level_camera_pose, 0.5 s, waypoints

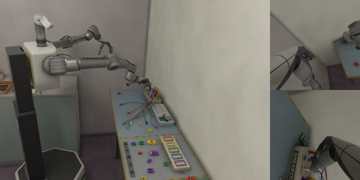R 179 830 1786, 68 63 -36, 53 -9 84, 0, tips 18 40 122, 19 60 124, 7 49 67, -11 47 59. L -240 567 1974, 0 100 0, -84 0 -54, 104, tips 9 10 133, 25 -112 135, 7 -113 135, -11 -113 131. Base. Camera 901, 2 42 91, 100 -5 0
R545708697568563464553491584000t500500500i500500500m500500500r500500500 L440642744500600500416500446104t500500500i500500500m500500500r500500500 B500500500

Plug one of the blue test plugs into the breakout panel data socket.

R545708696t502511496i502489494r500500501 L440642743500600500416500446104
